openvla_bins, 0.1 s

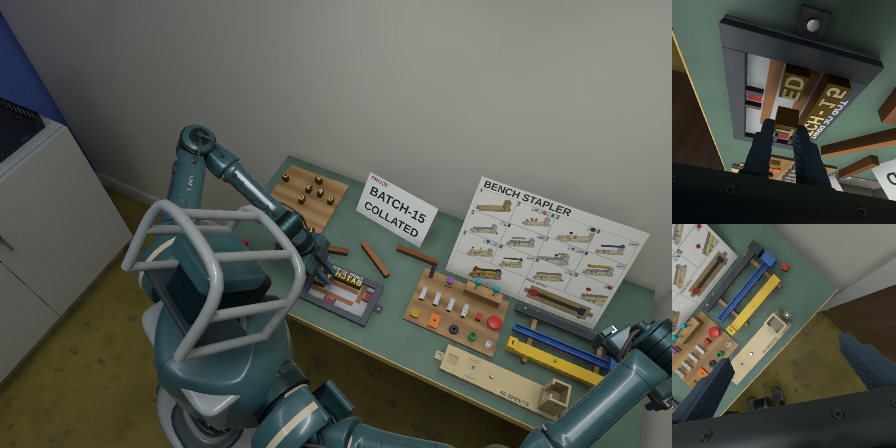R 507 262 827, 25 45 86, 48 71 -51, 110. L -20 144 1302, 48 67 56, 42 -74 53, 21. Base. Camera 1203, 1 -59 -81

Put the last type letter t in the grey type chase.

128 128 128 128 128 128 255 128 128 128 128 128 128 0 128 128 128
